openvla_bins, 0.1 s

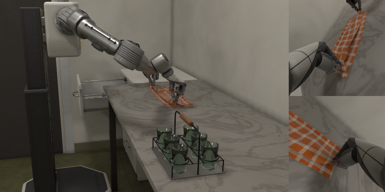R 173 16 1733, -4 97 25, 97 -2 26, 0, tips 17 41 135, 20 55 136, 7 49 68, -11 47 60. L 60 -83 2100, 14 95 29, -87 -2 49, 0, tips 17 -41 135, 22 -54 136, 7 -48 68, -11 -46 60. Base. Camera 1319, 0 -96 -26

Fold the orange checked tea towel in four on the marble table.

127 128 128 128 128 128 0 128 128 128 128 128 128 128 128 128 128 128 128 126 128 128 131 130 119 0 128 128 128 128 128 128 128 128 128 128 128 128 128 128 128
